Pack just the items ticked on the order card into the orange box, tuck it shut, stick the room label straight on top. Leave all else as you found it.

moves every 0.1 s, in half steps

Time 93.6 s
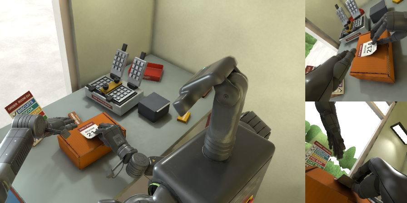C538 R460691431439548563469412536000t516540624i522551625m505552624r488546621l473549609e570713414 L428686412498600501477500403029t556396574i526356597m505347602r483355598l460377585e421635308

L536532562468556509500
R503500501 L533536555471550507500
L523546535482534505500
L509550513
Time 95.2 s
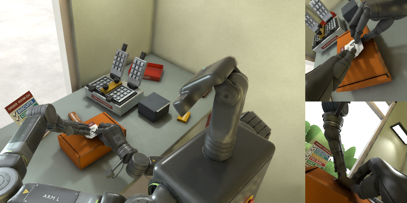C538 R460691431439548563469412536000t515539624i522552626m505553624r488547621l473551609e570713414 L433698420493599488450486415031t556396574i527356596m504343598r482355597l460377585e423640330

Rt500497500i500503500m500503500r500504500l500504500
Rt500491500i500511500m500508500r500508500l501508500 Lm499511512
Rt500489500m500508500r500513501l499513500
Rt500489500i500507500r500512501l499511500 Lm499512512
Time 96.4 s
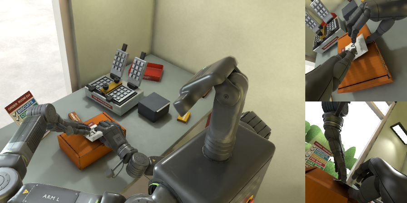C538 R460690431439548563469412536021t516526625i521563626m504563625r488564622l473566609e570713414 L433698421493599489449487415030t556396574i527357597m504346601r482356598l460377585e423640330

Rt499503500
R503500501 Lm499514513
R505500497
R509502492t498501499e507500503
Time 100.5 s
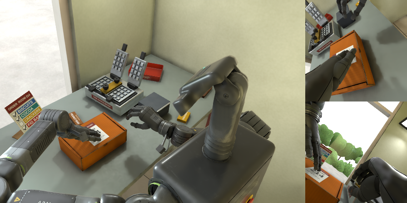C538 R491682442431559542450419531017t515530625i521563626m504563625r488564622l473566609e609696440 L446694408492599485453483414029t556396574i527357597m505346602r482356598l460377585e421634321

L527518472
L512530485
L500530493
L497516492
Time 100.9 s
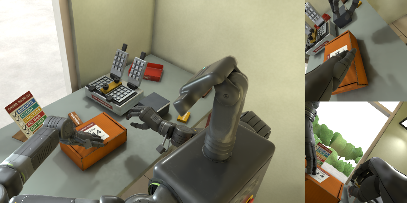C538 R491682442431559542450419531017t515530625i521563626m504563625r488564622l473566609e609696440 L449698405492599486453484413031t556396574i527357597m504344599r482356598l460377585e421636318

L499486496498500501500
L500456500500498500500m500504505
L496440493512484500500
L487444477523466499500m500501501
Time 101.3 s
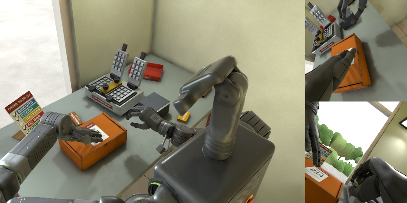C538 R491682443431559542450419531017t515530625i521563626m504563625r488564622l473566609e609696440 L448689404493599490459488410029t556396574i527357597m504347603r482356598l460377585e421634315

L480458463535450499500
L477472458539444498500m500499499
L476480456541444497500
L478482455544444498500
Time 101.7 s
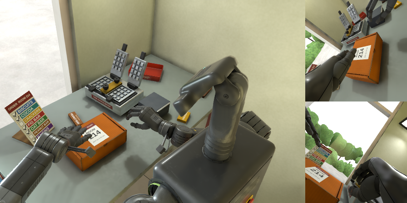C538 R491682442431559542450419531017t515530625i521563626m504563625r488564622l473566609e609696440 L443683396493599515496515401029t556396574i527357597m504346602r482356598l460377585e424635292

L479484457543444496500
L481486460541446497500
L484488468532456498500
L489490479523468499500
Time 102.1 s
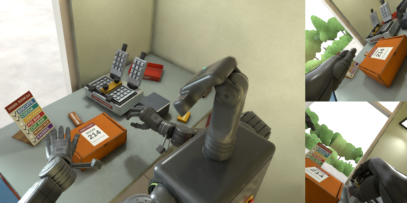C538 R492682442431559542450419531017t515530625i521563626m504563625r488564622l473566609e609696440 L439679389486592537529539413029t556396574i527357597m504346602r482356598l460377585e431639275

L493496490512482500500
hold
L498502501
hold
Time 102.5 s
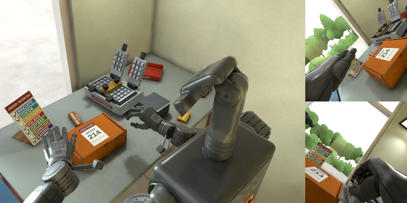C538 R491682442431559542450419531017t515530625i521563626m504563625r488564622l473566609e609696440 L439679389484591539533542416029t556396574i527357597m504346602r482356598l460377585e432639273

hold
hold
hold
hold
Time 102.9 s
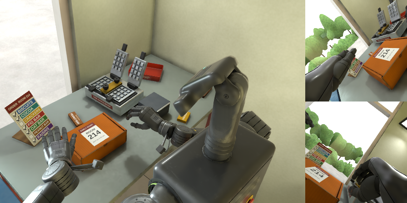C538 R491682442431559542450419531017t515530625i521563626m504563625r488564622l473566609e609696440 L439679389484591539533542416029t556396574i527357597m504346602r482356598l460377585e432639273

hold
hold
hold
hold
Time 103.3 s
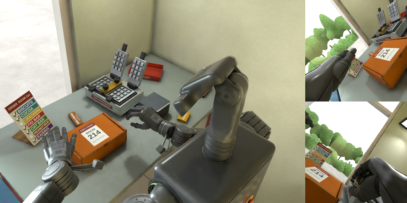C538 R491682442431559542450419531017t515530625i521563626m504563625r488564622l473566609e609696440 L439679389484591539533542415029t556396574i527357597m504346602r482356598l460377585e432639273

done
